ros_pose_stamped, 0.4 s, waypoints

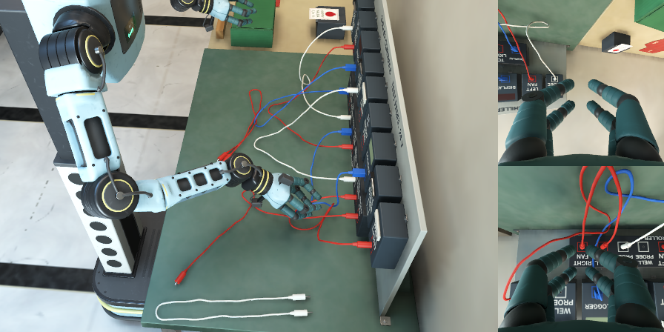R 562 -243 118, 85 0 -53, 0 100 0, 13, tips 19 -15 131, 19 14 131, -19 14 131, -19 -14 131. L 356 422 228, 87 31 -38, -34 94 1, 18, tips 18 18 131, 19 -17 131, -19 -17 131, -19 17 131. Base. Camera 465 -967 1112, -5 64 -76, 100 8 0
right_pose: {position: {x: 0.5621, y: -0.2432, z: 0.1181}, orientation: {x: 0.001, y: 0.875, z: -0.002, w: 0.485}}
right_gripper: {position: 0.0125}
right_thumb: {thumb_x: 0.0187, thumb_y: -0.0147, thumb_z: 0.1311}
right_index: {index_x: 0.0186, index_y: 0.0140, index_z: 0.1306}
right_middle: {middle_x: -0.0186, middle_y: 0.0144, middle_z: 0.1311}
right_ring: {ring_x: -0.0186, ring_y: -0.0142, ring_z: 0.1311}
left_pose: {position: {x: 0.3560, y: 0.4218, z: 0.2277}, orientation: {x: -0.140, y: 0.817, z: 0.098, w: 0.550}}
left_gripper: {position: 0.0184}
left_thumb: {thumb_x: 0.0182, thumb_y: 0.0175, thumb_z: 0.1309}
left_index: {index_x: 0.0186, index_y: -0.0171, index_z: 0.1309}
left_middle: {middle_x: -0.0186, middle_y: -0.0170, middle_z: 0.1312}
left_ring: {ring_x: -0.0186, ring_y: 0.0169, ring_z: 0.1311}
base: {forward: 0.0000, left: 0.0000, turn_left: 0.000}

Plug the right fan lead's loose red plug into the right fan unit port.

right_pose: {position: {x: 0.4208, y: -0.2705, z: 0.1222}, orientation: {x: 0.186, y: 0.854, z: -0.103, w: 0.475}}
right_gripper: {position: 0.0140}
right_thumb: {thumb_x: 0.0187, thumb_y: -0.0148, thumb_z: 0.1312}
right_index: {index_x: 0.0186, index_y: 0.0139, index_z: 0.1307}
right_middle: {middle_x: -0.0186, middle_y: 0.0147, middle_z: 0.1315}
right_ring: {ring_x: -0.0186, ring_y: -0.0144, ring_z: 0.1315}
left_pose: {position: {x: 0.3561, y: 0.4219, z: 0.2278}, orientation: {x: -0.140, y: 0.817, z: 0.098, w: 0.550}}
left_gripper: {position: 0.0193}
left_thumb: {thumb_x: 0.0182, thumb_y: 0.0177, thumb_z: 0.1310}
left_index: {index_x: 0.0186, index_y: -0.0178, index_z: 0.1312}
left_middle: {middle_x: -0.0186, middle_y: -0.0169, middle_z: 0.1315}
left_ring: {ring_x: -0.0186, ring_y: 0.0168, ring_z: 0.1307}
base: {forward: 0.0001, left: 0.0000, turn_left: 0.000}
